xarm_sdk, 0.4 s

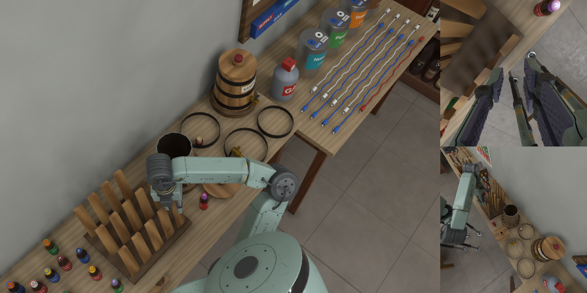R 499 90 215, -4 -12 -99, -31 -94 12, 27. Base. Camera -23 193 1496, 46 -21 -86, -33 -94 6
arm.set_servo_cartesian([498.8, 90.2, 214.9, 173.0, 0.0, -18.0])
arm.set_gripper_position(188)
base.move(0.0, 0.0, 0.0)

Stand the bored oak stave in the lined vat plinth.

arm.set_servo_cartesian([506.9, 124.6, 214.1, 171.5, 0.0, -56.3])
base.move(0.0, -0.2, 0.0)
